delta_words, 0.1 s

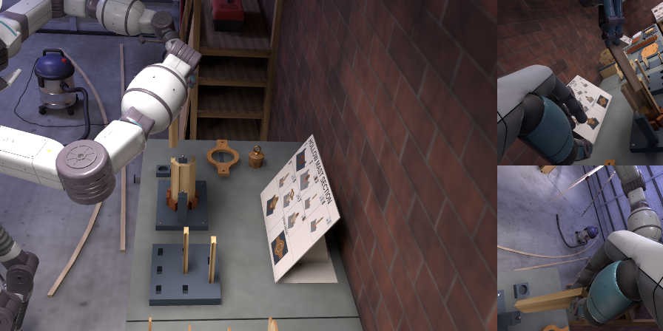R -164 896 1555, 27 91 31, -75 -1 66, 7, tips 21 44 153, 30 71 155, 6 72 154. L -148 971 1813, 27 87 -42, -47 50 73, 26, tips 21 -35 153, 30 -81 154, 5 -81 155. Base. Camera 1273, 5 59 81, 100 -8 0

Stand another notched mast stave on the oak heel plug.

R down 50 near 8 ccw 1 tipright 1 close 7t502523492i500484494m501493497 L up 2 near 2 tipaway 0 open 1t500500500i500499500 B500500500
